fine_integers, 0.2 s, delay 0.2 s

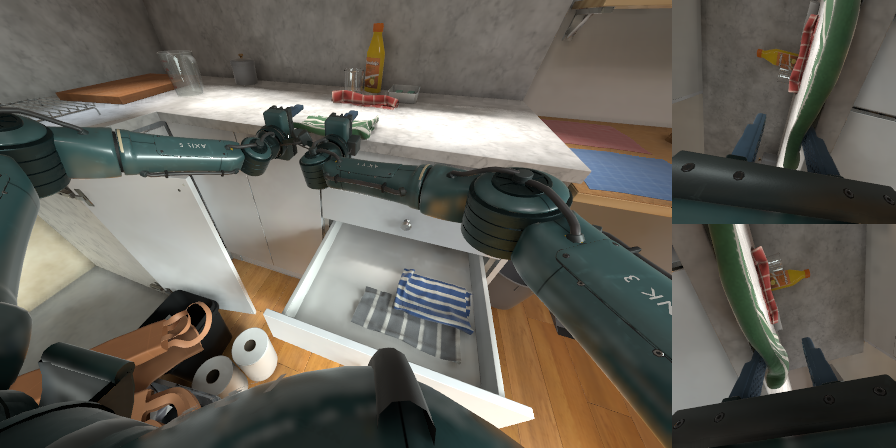R 688 98 949, 98 -16 8, -8 1 100, 44. L 707 242 950, 99 -14 7, 7 0 -100, 44. Base. Head 12 42. Camera 111 17 1142, 73 15 -67, 21 -98 0
68752,9768,94873,12214,10399,11269,4445,70697,24246,94970,-10840,12620,-13439,4444,0,0,0,2088,7335

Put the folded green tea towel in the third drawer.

69625,9647,95444,12522,10682,11187,4444,71584,24072,95477,-11112,12971,-13211,4443,-8,-8,-1,2115,7328
